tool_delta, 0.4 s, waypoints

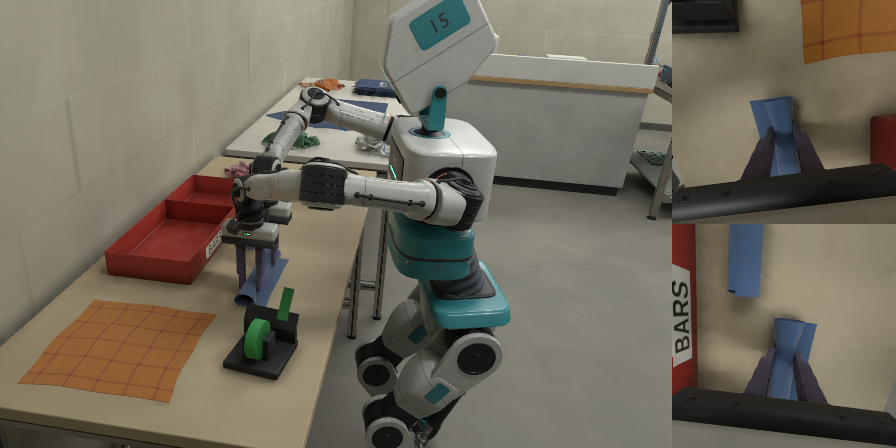R -153 742 1366, 0 100 0, 99 0 -16, 31. L -176 742 1228, 0 100 0, -99 0 16, 31. Base. Camera 770, 2 42 91, 100 -5 0

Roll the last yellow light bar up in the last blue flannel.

R500499500509500500497 L500501500491501500497
